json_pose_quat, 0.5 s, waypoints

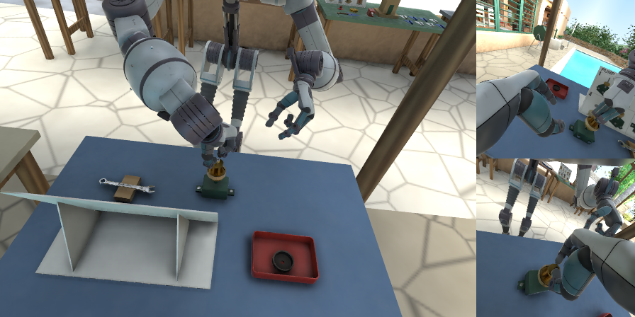R 711 171 141, 0 1 -100, -93 36 0, 4, tips 24 41 133, 26 76 135, 9 54 93. L 570 316 197, 54 -54 -64, -71 -71 -1, 26, tips 22 -26 153, 22 -90 155, 9 -54 92. Camera 1274 306 716, -71 -10 -69, -23 97 10
{"right": {"position": [0.711, 0.171, 0.141], "rotation": [0.002, -0.568, 0.823, 0.004], "gripper": 0.004, "thumb": [0.024, 0.041, 0.133], "index": [0.026, 0.076, 0.135], "middle": [0.009, 0.054, 0.093]}, "left": {"position": [0.570, 0.316, 0.197], "rotation": [0.160, 0.836, -0.349, 0.392], "gripper": 0.026, "thumb": [0.022, -0.026, 0.153], "index": [0.022, -0.090, 0.155], "middle": [0.009, -0.054, 0.092]}}

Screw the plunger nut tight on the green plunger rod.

{"right": {"position": [0.713, 0.171, 0.139], "gripper": 0.000, "thumb": [0.024, 0.046, 0.133], "index": [0.027, 0.071, 0.135]}, "left": {"position": [0.569, 0.316, 0.196], "rotation": [0.161, 0.835, -0.350, 0.393]}}
